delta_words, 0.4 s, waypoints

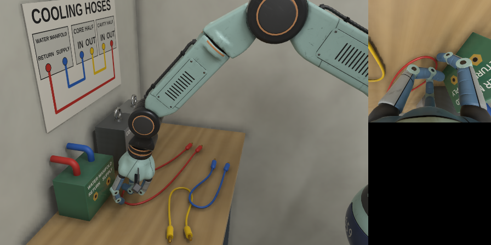R -141 534 690, -23 97 10, -89 -25 38, 33, tips 0 23 117, 22 13 147, -21 12 147. Base. Camera 565, 0 41 91, 100 0 0

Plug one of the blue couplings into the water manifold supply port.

R down 17 near 1 tipaway 0 close 1t500500500i500500500m500500500
